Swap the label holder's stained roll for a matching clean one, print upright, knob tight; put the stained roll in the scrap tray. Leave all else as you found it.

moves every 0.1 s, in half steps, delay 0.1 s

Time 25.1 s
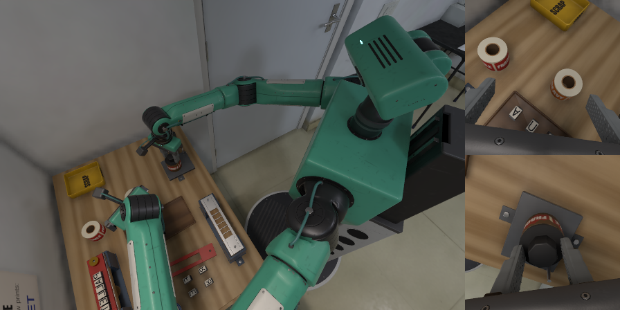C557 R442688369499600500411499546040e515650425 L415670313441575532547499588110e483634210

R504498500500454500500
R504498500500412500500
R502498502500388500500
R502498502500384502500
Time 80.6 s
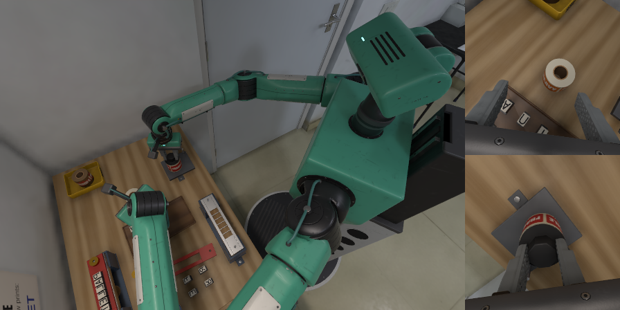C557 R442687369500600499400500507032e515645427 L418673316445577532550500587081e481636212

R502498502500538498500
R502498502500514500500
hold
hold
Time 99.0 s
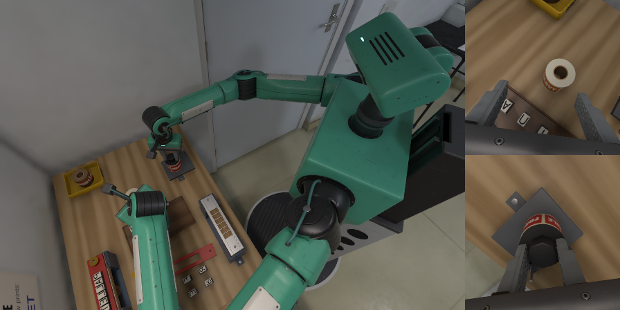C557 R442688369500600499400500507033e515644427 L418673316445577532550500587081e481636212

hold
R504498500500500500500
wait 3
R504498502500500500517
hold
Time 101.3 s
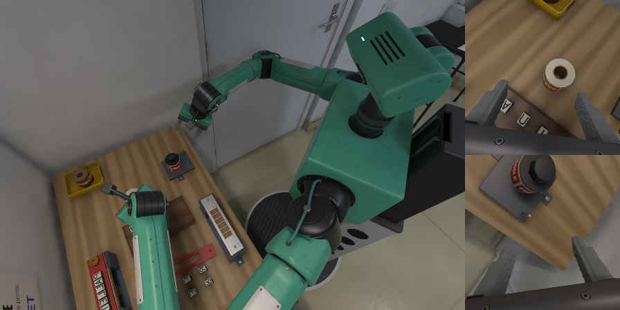C557 R457674393448585501415448512069e540647465 L418673317445577532550500587081e481636212

R519496528500500516500
R510496514500500508500
hold
hold
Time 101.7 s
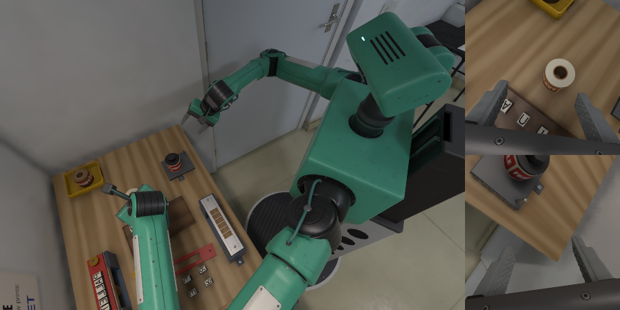C557 R460673397441581501420442512069e545649470 L418673316445577532550500587081e481636212

hold
hold
hold
hold
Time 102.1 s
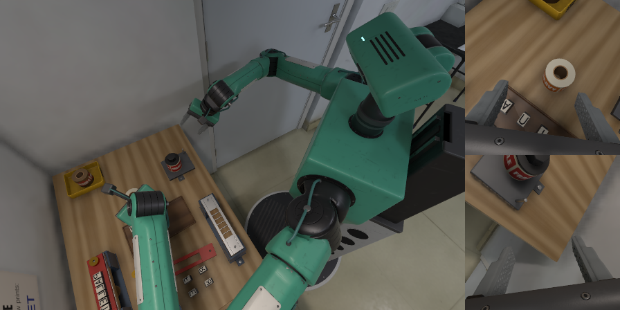C557 R460673397441581501420442512069e545649470 L418673317445577532550500587081e481636212

hold
hold
hold
hold
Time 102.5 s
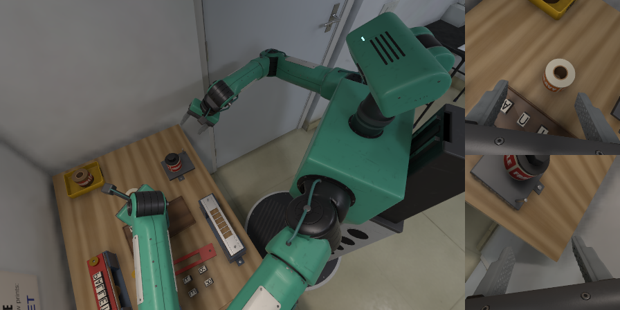C557 R460673397442581501420442512069e545649470 L418673317445577532550500587081e481636212

done
